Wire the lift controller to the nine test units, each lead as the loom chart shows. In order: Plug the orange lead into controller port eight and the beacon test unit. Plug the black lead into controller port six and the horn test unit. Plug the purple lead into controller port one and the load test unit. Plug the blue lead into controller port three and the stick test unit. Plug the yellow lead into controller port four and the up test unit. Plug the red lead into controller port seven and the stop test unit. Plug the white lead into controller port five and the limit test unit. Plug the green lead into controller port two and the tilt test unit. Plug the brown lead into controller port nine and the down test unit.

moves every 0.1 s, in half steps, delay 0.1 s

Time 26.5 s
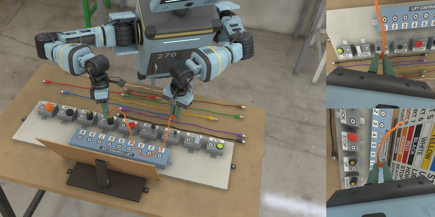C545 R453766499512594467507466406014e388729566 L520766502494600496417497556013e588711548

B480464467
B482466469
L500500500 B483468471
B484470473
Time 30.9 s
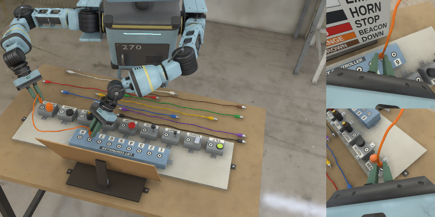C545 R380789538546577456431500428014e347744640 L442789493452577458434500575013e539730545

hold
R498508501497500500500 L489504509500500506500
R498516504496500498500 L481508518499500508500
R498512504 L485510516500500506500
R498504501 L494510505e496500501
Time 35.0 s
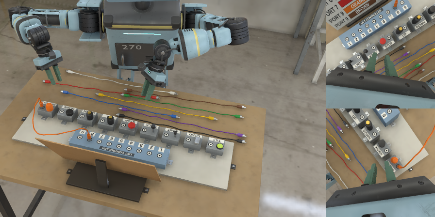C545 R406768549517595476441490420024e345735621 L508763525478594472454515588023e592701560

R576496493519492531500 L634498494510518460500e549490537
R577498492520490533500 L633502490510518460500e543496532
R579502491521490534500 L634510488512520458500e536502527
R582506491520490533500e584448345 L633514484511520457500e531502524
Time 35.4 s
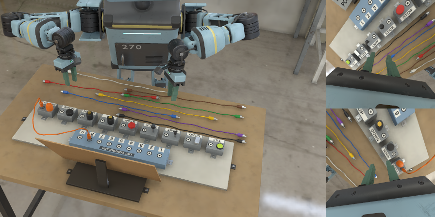C545 R421768547497599489448489416033e353724587 L532764523500598479470520593032e602700568

R583510490520490533500 L631518481511520457500e526506518
R583514487521490534500 L631518478511520457500e524508516
R583520487521490534500e633464382 L631526475511520457500e518510511
R585522488521488534500e645450406 L629532472511520457500e514512507
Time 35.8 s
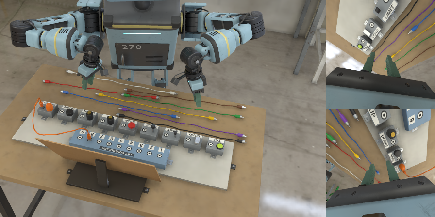C545 R439771545472596503456490411033e378715558 L560768519527595484490519598032e608702571

R583526487520488536500e661440427 L627534471509520455500e514522501
R582532485520490536500e668456441 L624540470511520454500e517540496
R582538485520490536500e671482454 L620550469511520454500e512540492
R579546485521488534500e667512465 L616558467509520455500e511546491
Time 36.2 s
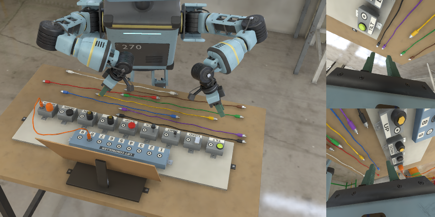C545 R456778542446583514465493406033e414706545 L586777512553583485509512599032e611708571

R572558486521488534500e662530481 L608566469509522455500e510558487
R565566487518490534500e591518493 L595574472509520458500e507568484
R548570491512494524500e605568497 L567576480508514469500e503566482
R527562495507496515500e566562497 L538566486503508482500e502558490
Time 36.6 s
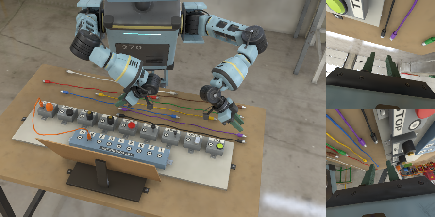C545 R470791539428567520472499404033e443717542 L605792506572567481524501597032e612721568

R510542497 L518542493501504492500e500538494
R503522500 L506524500e500520497
R500504500 Le499502498
hold
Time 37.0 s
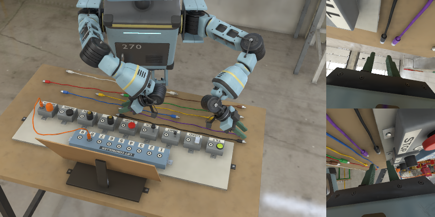C545 R471797539426564520473500404033e447722542 L607798505574564480526500597032e612726567

R499498498500500500500
hold
R500502500498500501493 L500502500500500500494
R498508501485498504500 L496512498
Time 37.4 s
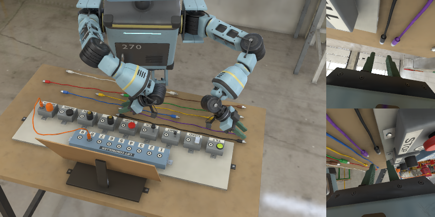C545 R471797539426564519473498404026e447722542 L607798505574564480526500597026e612726567

R498514504472496508494 L492522499500500500493
R497518505467496510500 L490526498
R497524503468496509500 L492526496
R498528501475496505500 L493530498
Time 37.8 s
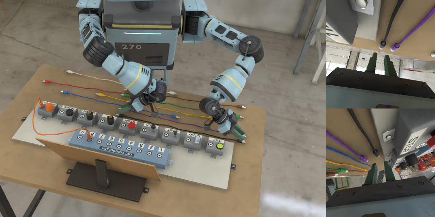C545 R471801539422562504477477406021e452721543 L605803505574564480526500597021e610729565

R498530501484498503500 L494532500
R500528503 L497528500
R501522502498500501500 L500520500
R500514500 L500514500
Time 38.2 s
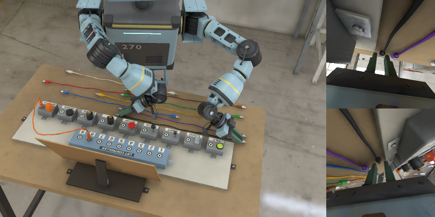C545 R470807540421561499478469407021e455724544 L605809505574564481525500597021e609732564

R500508500 L500510500
hold
hold
R500500497500500500479 L501508502503500497479
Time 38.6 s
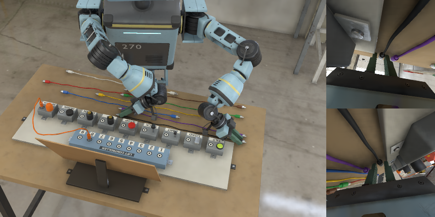C545 R470808540421561499478469407021e455725544 L605809505573565480525502597021e609732564

hold
hold
hold
R500500500
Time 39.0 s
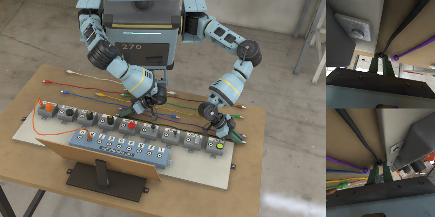C545 R470808540421561499478469407013e455725544 L605809504573565480525502597013e610733564

R503500503504500499500
R502498506509500498500
R501498504517500496500e492500496
R500500503526500494500
R500502500519500494500
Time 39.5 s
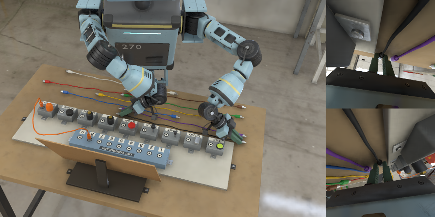C545 R471807541422562504478479405013e453726543 L605809504573565480525502597013e610733564

hold
R502500499
hold
hold
hold
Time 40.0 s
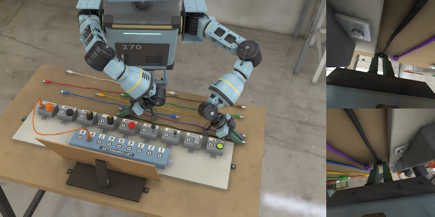C545 R471807541423563508477485404013e452726543 L605809504573565480525502597013e610733564

hold
R503500497
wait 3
R499502498500500500510
R499502498500500500508
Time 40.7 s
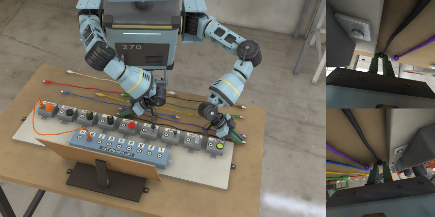C545 R471808541423563508477484404022e452726543 L605809504573565480525502597013e610733564

hold
hold
R502502499507500499500
R500508497520500496500
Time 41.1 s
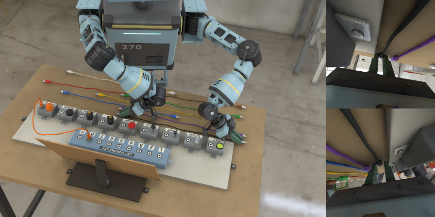C545 R471808541423563508477485404021e452727542 L605809504573565480525502597013e610733564

R500510497523500493500
R499508498517500496500
R500504500510500499479
R499506498506500500500
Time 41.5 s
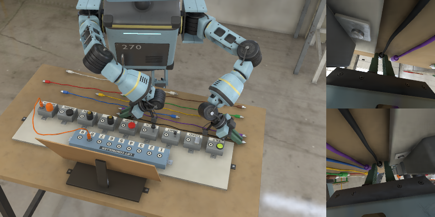C545 R471809541425565516477498403021e449729542 L605809505573565480525502597013e609733564

hold
hold
R497488497 L498488501
R495454497502502499500e487462500 L493454504503500497500
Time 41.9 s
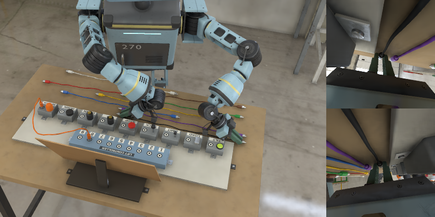C545 R471808541426565516477499403013e449729542 L604809505573565480525502597013e610733564

R486420499498504491500e459426501 L477416507498496510500
R474404504489506481500e429408503 L456398513494488524500
R461406507485508473500e397406509 L436398520493482532500e512474514
R451414505483512467500e378412520 L417406523493480538500e506454516
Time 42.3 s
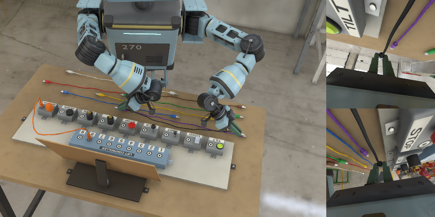C545 R467792541433572515474496403013e434711542 L598791507567572482520506598013e613724568

R444428503483512465500 L406420525490480540500e499452508
R439438502479512463500 L394426524489480543500e494462502
R436454505479512463500 L387444528491478545500
R436456502480512462500 L380448523489478546500
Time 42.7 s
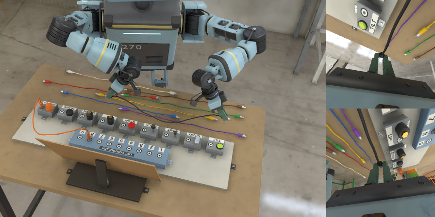C545 R455777541456589508465491407013e405697551 L577774512545588485502516599013e612716569

R433468502480512462500 L378462523491478545500e482486489
R432472500478512461500 L375466520489478546500e481486487
R433480502479512463500 L372470516489478546500e477492483
R433486502480512462500e367572600 L370478513489478546500e474498482
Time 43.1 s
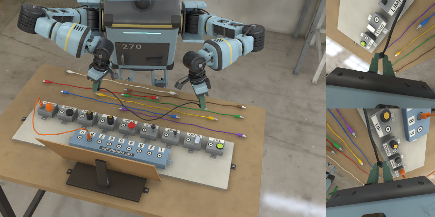C545 R440770542484599496454489412013e373701569 L552766517517597482481521596013e608714566

R433490499479512463500e380588609 L369484509489480546500e472500474
R432498497479512463500e399590619 L368492505491480545500e468508475
R436502496480512464500e419590624 L367500500491480545500e463512466
R438506495480512464500e442590623 L367504495489480543500
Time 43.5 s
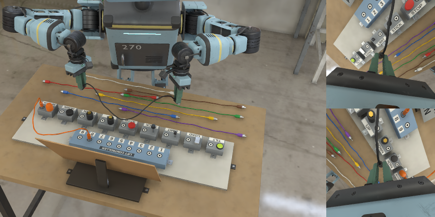C545 R426768541511597481444490418013e351720594 L524762519489596476460518590013e601714560

R440514494482512466500 L368514489488480542500
R443518491482510466500 L368520481490482540500
R447524490483510470500 L373530471491484539500
R453530488484510472500 L380538460491484536500e431544462
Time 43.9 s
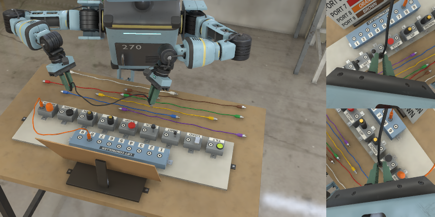C545 R413771540533588466436495424013e345737619 L496765516466588466444510582013e589721552

R461536485486508475500 L388546451492486531500e429548466
R467540483488506479500e506538550 L396554442492488525500e424554470
R476546481491504487500 L408564431494492518500e421556475
R486548480 L424568423
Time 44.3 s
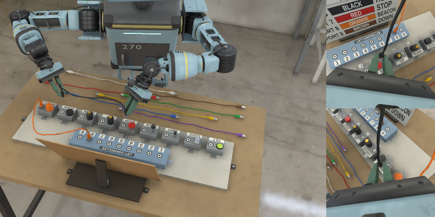C545 R405779537545578456431499427013e346745630 L473775506453578459435501576013e573731545

R494544481 L442562426
R500538484 L461556436
R502526490 L477538454
R503512495 L491520477
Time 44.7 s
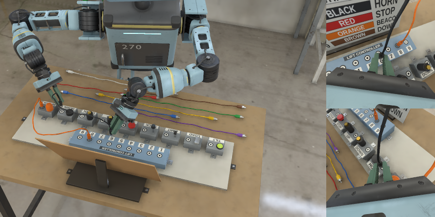C545 R404788533546577456431499427013e345743627 L462787491452577458434500575013e560739543

L496508493
hold
L499502498
hold
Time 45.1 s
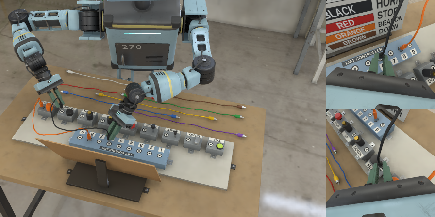C545 R404789532546577455431499428013e345743627 L461789489452577458434500575013e559740543

hold
R500500500
hold
hold
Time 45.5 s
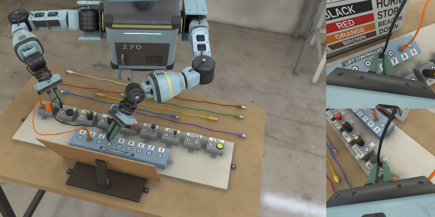C545 R404789532546577455431499428013e345743626 L461789489452577458434500575013e559740543

hold
hold
R497508503 L498506501503500503500
R494514505 L497512503502500506500
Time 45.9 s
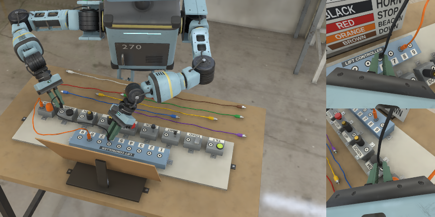C545 R404789532546577455431499428013e345743627 L461789489452577458434500575013e559740544

R495514504497502500500 L498514501502500506500
R498512501 L498512501
R500512500500500500500 L500512500
R500514500 L500514500
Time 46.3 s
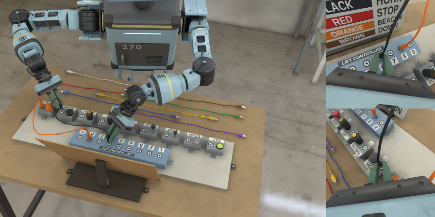C545 R403792533546576454431498428013e345743628 L461792490449576459434497575013e559743544

R500516500 L500518500
R498522501e499492496 L501522502
R498528501e498488494 L501528502e499506498
R498532501e499490493 L501532502e497506500
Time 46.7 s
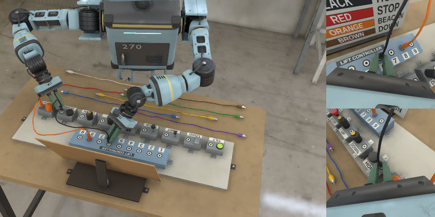C545 R403794533546575453431498428013e345742628 L461794490448575458434497575013e560744544

R498526501 L501530502
R498522501
R500512500 L500512500
R502502499 L499500498
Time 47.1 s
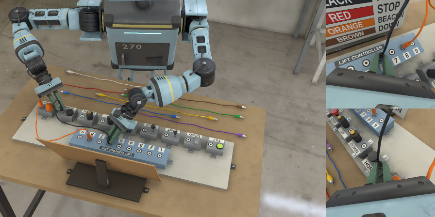C545 R403795533547575453431498428013e345741628 L461795490448574458434497575013e560744544

R502500499 L499498498
hold
L500498500
R500500500
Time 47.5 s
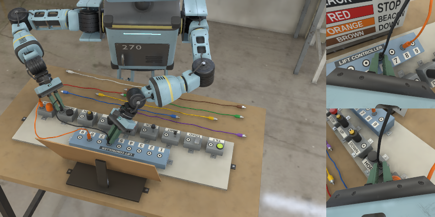C545 R403795533546576454431499428013e345741627 L461795490449576459434497575013e559744544

hold
hold
hold
hold
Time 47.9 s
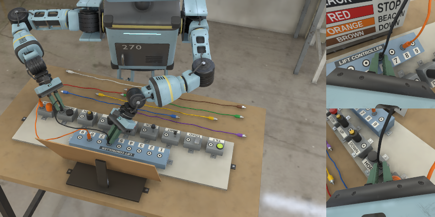C545 R403795533546576455431499428013e345741627 L461795490449576459434497575013e559744544

hold
hold
hold
R500500500500500500510 L500498500500500500510
hold
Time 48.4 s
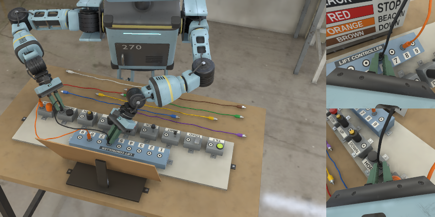C545 R403795533546576455431499428013e345741627 L461795490449576459434497575013e559743544

hold
hold
R498494501 L505494509
R495478507 L517472533
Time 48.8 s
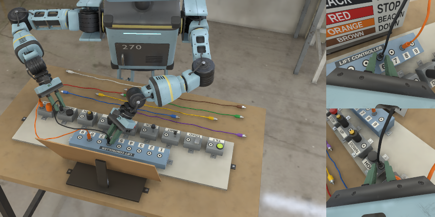C545 R403795533546576455431499428023e345741627 L461794490449576459434497575023e560743544

R493462514 L532450554
R494452518 L550436571
R501448520501500502500 L563430578e580452514
R508448519503498503500 L575430576502502496500
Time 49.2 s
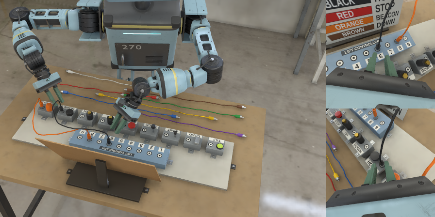C545 R402786536546576454431499428023e346742632 L469783502449576459434497575023e574735545

R516450518504498507500 L585438569504504492500
R524456519507496515500 L594444562506508485500
R534462518512494521500 L603452554508512475500
R541466515515492524500 L611460545508514469500e570446543
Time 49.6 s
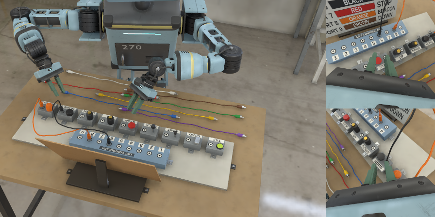C545 R406776540540582459432496426023e345740628 L488770516454580462437501578023e591725552

R547472515516492528500 L618468537508516467500e566450547
R554478514517492530500 L624474529510518463500
R559482513519490531509 L627482523512520461509
R563488512521490534500e535428368 L629490516512520458500
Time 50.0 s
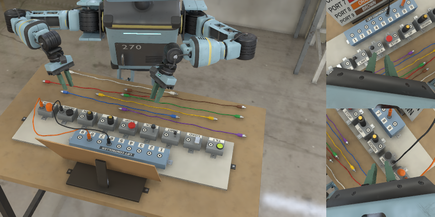C545 R417770544524593471438492422026e347730606 L513764523472591471449512585024e605717562

R567494511521490537500 L630496511511520457500
R569498510521490537500 L630502505512522456500e533484535
R572502510523488536500 L631508499514522454500
R573508509522488539500 L631514494512522453500
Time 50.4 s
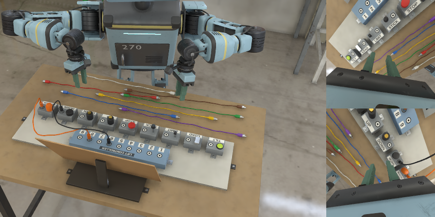C545 R431769546499599487447489416032e362713576 L541763525498598480467518593032e613715570

R575514508524488540500 L630522492512522453500
R575518508524488540500 L629528488511524451500e520506520
R575522508524488540500 L626534485511524451500e517508517
R575528508524488540500 L624538482513524450500e512510511
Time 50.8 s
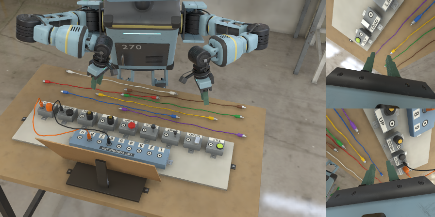C545 R447772548470595503457489410032e392706552 L568768522528595485490519598032e617717575

R575534505522488539500e661502442 L619546480513524450500e512514508
R572544504524488540500e665506460 L617556477510524450500e511522504
R569552504524488540500e664520474 L610566478511524451500e507526499
R564564504522488539500e660538488 L598576477510522453500
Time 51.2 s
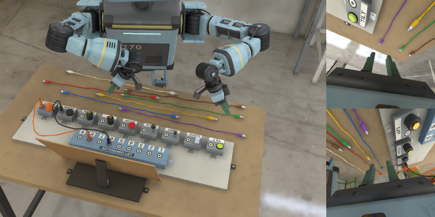C545 R463780549442580515468494406032e427709543 L593779518557580484512510599032e619721576

R551570504519490531500e630556495 L578580481508520459500e498520491
R533570501511494519500e582562498 L551576489506514474500e490532482
R516554500505496509500e541548499 L525556492503506485500e493532485
R504534502e517528499 L507536496
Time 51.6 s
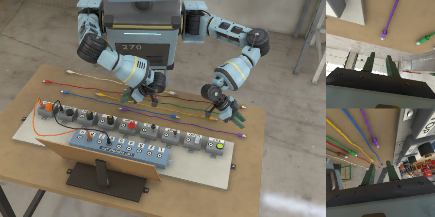C545 R472795549426564520473499404032e448720542 L607795514573565481525501597032e618727573

R501514502e506506500 L502516499
hold
hold
hold
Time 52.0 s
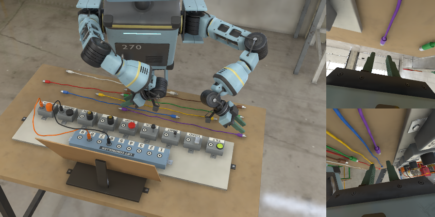C545 R473797550426564519474500403032e448721542 L608798514574564480525500597032e617728572

hold
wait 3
R498500501
hold
hold
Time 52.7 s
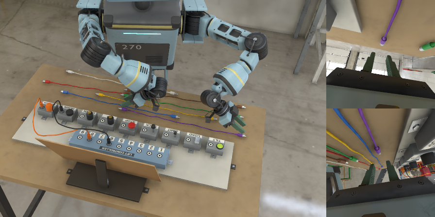C545 R473797550426564519474500403032e448721542 L607798514574564480525500597032e617728572

hold
R500520500500500500489 L497518500500502500489
R497538500 L494536500
R497544500 L494544500503502500500
R500536500 L496536498
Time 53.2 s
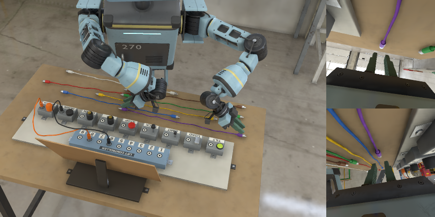C545 R472803550426564519474500403021e449726542 L607803514574564480526500597021e616731571

R501530502 L497528500500502500500
R500520500 L500520500
R500514500 L500514500
R500508500500500500479 L500508500500500500479
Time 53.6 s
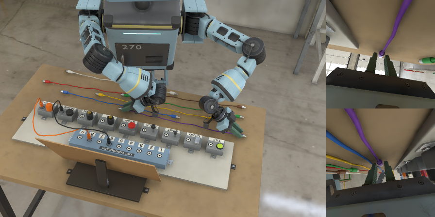C545 R472808550426564520474500403021e450729542 L607809514574564480527500596021e615733570

R500504500 L500504500
hold
hold
R500496500 L500496500
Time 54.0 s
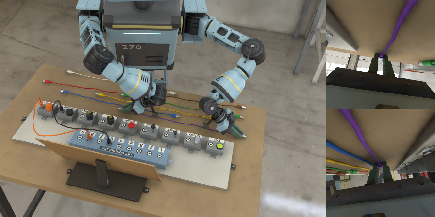C545 R472809550426564520474500403013e450730542 L606809514574564480527500596013e615734569

R502466499500500497500 L497466500498498501500
R506430498496502495500e483444501 L492430499497496505500
R515400493487510485500e470416505 L480404498490486519500e519454526
R525390489479516476500e457404511 L470396499485478531500e519452529
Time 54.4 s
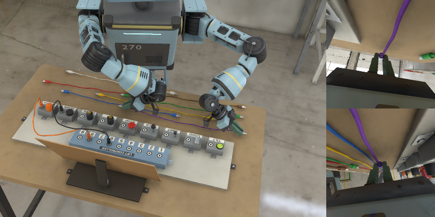C545 R473799549428567519473498404013e446719542 L605800514572566480525502597013e618728573

R534394482473520471500 L462402498483472538500e514456525
R539410478470520468500 L455420496482470541500
R543426474470522468500 L451438495479468544500
R542442472472522466500 L449454496479468544500
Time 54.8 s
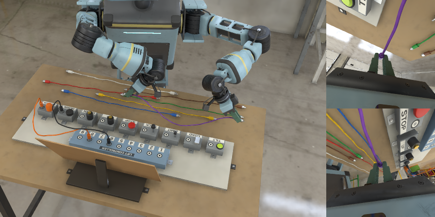C545 R481778545448584512458487410013e437702546 L597780513554582483501519598013e620721577

R545448470470520465500 L447458493478468542500
R545458467469520466500 L445464491480470541500
R546466461470522468500 L444474493481470542500
R546472458470522465500 L444480493479470544500
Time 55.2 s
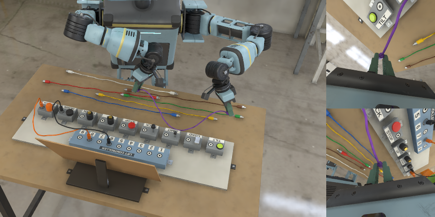C545 R490767539472596498441481422013e431695549 L585771512530593479471530591013e622721580

R546478456469520466500 L443488491479470544500
R546486453469520466500e489482512 L441492490478468542500
R547492447469520466500 L441498490478468542500e512506514
R545498441469520466500 L441502490479470544500
